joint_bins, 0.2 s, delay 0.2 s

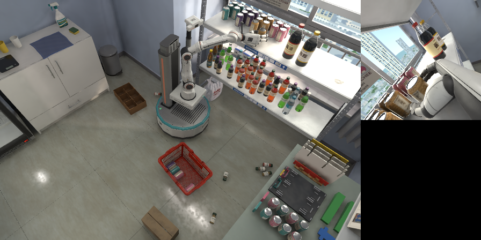R joints -40 -11 85 5 31 61, 493 463 1151, 11 97 -23, 99 -12 0, 80, tips 22 16 176, 34 117 178, 9 117 178, -14 57 93, -30 56 85. Torso joints 96. Base. Camera 933 -1425 2333, -33 49 -81, 82 57 1

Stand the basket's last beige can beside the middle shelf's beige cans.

120 127 128 90 131 162 150 128 128 128 128 128 128 128 128 128 128 128 128 128 128 128 128 128 128 128
